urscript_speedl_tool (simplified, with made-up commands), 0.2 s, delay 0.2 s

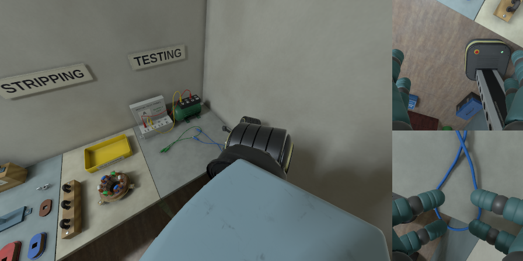R 183 619 411, -20 97 13, 55 0 84, 22, tips 19 -19 109, 19 19 109, -19 19 109, -19 -19 110. L -522 372 -105, 0 100 0, 55 0 84, 112, tips 19 66 131, 19 -66 131, -19 -66 131, -19 66 131. Base. Head -57 49. Camera 663, 0 76 65, 100 0 0

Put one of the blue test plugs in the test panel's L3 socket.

right: speedl(in_tool([0.028, 0.007, 0.015, 0.03, -0.07, -0.67]), a=5)
right: rq_move(204)
right: set_thumb([0.000, 0.000, 0.000])
right: set_index([0.000, 0.000, 0.000])
right: set_middle([0.000, 0.000, 0.000])
right: set_ring([0.000, 0.000, 0.000])
left: speedl(in_tool([0.000, 0.000, 0.000, 0.00, 0.00, 0.00]), a=5)
left: rq_move(0)
left: set_thumb([0.000, 0.000, 0.000])
left: set_index([0.000, 0.000, 0.000])
left: set_middle([0.000, 0.000, 0.000])
left: set_ring([0.000, 0.000, 0.000])
set_base([0.000, 0.000, 0.00])
set_head([0.00, 0.00])
